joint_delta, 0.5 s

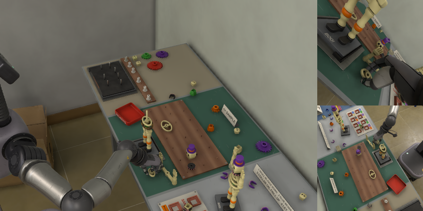R joints 142 81 33 120 -117 -58 57, 476 -296 14, 0 0 -100, 98 -19 0, 20, tips 13 23 104, 20 56 105, 5 56 105, -9 36 47. Torso joints 616. Base. Camera -83 -1155 1245, 43 62 -66, 83 -56 1

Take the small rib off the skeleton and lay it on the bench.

R486496491499483517515485t500514497i499495499m500492497r500500501
